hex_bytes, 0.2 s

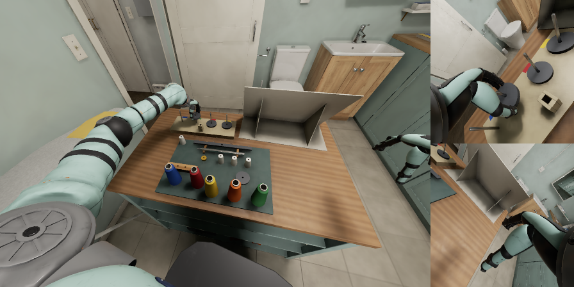R 424 325 207, 0 100 0, 21 0 98, 81, tips 13 -10 103, 18 89 104, 3 90 105. L -132 474 638, 0 100 0, -40 0 -92, 51, tips 13 -9 105, 18 -71 106, 3 -73 105. Base. Camera 558, -4 74 67, 100 5 0

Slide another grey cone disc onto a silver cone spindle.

8008008008008008000008008008008008008008008008007FD8079468008008008C9800800800800800800800800800800800800
